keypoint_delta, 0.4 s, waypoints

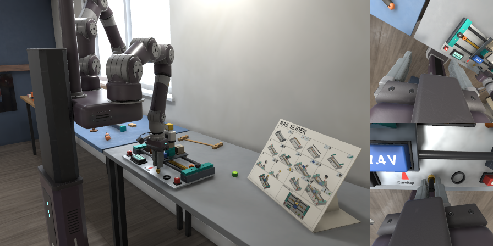R -127 509 1256, 0 100 0, 76 0 -65, 18. L -351 216 1617, 0 100 0, 85 0 -53, 85. Base. Camera 567, 0 24 97, 100 1 0

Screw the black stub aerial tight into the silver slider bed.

R499499500492501469509500530 L500500500500500499500500499 B500500500
